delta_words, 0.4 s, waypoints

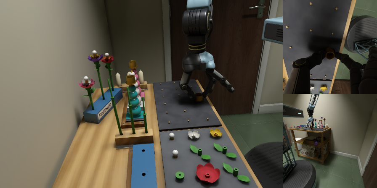R 190 404 750, 5 100 0, 99 -5 10, 25, tips 0 -24 175, 30 120 161, 0 24 177, -30 119 161. Base. Camera 1252, -4 46 89, 100 10 0

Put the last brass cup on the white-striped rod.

R left 3 up 10 ccw 2 close 15t500509497i500488509m500486495r500487509 B500500500
